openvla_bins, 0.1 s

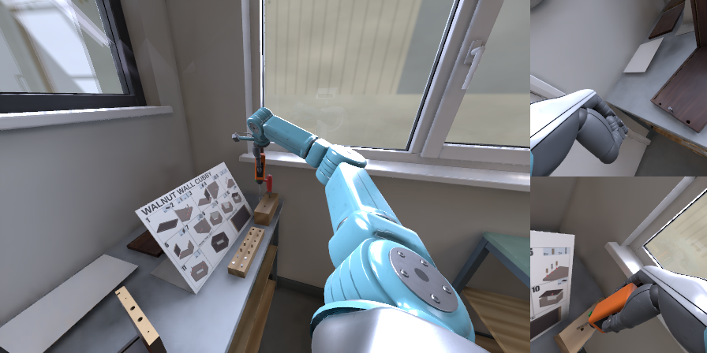R -25 -45 742, 1 90 44, 1 -44 90, 37, tips 12 16 128, 22 68 129, 2 68 132. L -436 399 50, 0 91 41, 73 28 -63, 0, tips 21 -44 80, 18 -46 124, 6 -43 74. Base. Head -62 24. Camera 1322, 0 -91 -41

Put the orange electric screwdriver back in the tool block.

132 134 133 129 130 130 58 128 128 128 128 128 128 128 128 128 128 128 128 128 128 128 0 128 128 128 128 128 128 128 128 128 128 128 128 128 128
